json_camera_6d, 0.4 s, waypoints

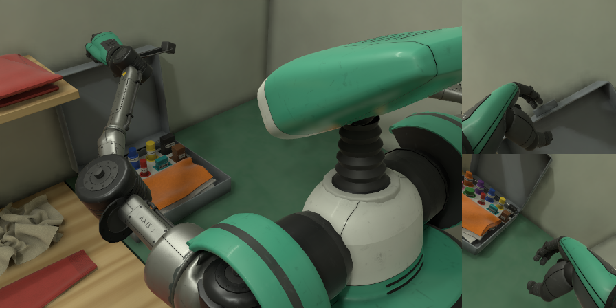R 130 -78 1216, -12 79 60, -68 -51 53, 37, tips 15 21 125, 24 73 126, 6 73 125, -10 40 66, -21 39 59. L -302 -231 1147, -31 25 91, 49 87 -7, 53, tips 15 -13 124, 23 -81 125, 6 -81 125, -10 -40 66, -21 -39 60. Base. Camera 789, 0 -83 -56
{"right": {"position": [0.130, -0.078, 1.216], "rotation": [-0.721, 0.345, -0.601, -0.682, -0.508, 0.526], "gripper": 0.037, "thumb": [0.015, 0.021, 0.125], "index": [0.024, 0.073, 0.126], "middle": [0.006, 0.073, 0.125], "ring": [-0.010, 0.040, 0.066], "little": [-0.021, 0.039, 0.059]}, "left": {"position": [-0.302, -0.231, 1.147], "rotation": [0.814, -0.423, 0.398, 0.489, 0.869, -0.074], "gripper": 0.053, "thumb": [0.015, -0.013, 0.124], "index": [0.023, -0.081, 0.125], "middle": [0.006, -0.081, 0.125], "ring": [-0.010, -0.040, 0.066], "little": [-0.021, -0.039, 0.060]}, "base": [0.000, 0.000, 0.000]}

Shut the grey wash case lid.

{"right": {"position": [0.153, -0.080, 1.214], "rotation": [-0.721, 0.346, -0.601, -0.683, -0.504, 0.529], "gripper": 0.037, "thumb": [0.015, 0.021, 0.125], "index": [0.024, 0.073, 0.126], "middle": [0.006, 0.073, 0.125], "ring": [-0.010, 0.040, 0.066], "little": [-0.021, 0.039, 0.059]}, "left": {"position": [-0.320, -0.239, 1.167], "rotation": [0.817, -0.419, 0.397, 0.473, 0.880, -0.044], "gripper": 0.053, "thumb": [0.015, -0.013, 0.124], "index": [0.023, -0.081, 0.125], "middle": [0.006, -0.081, 0.125], "ring": [-0.010, -0.040, 0.066], "little": [-0.021, -0.039, 0.060]}, "base": [0.000, 0.000, 0.000]}
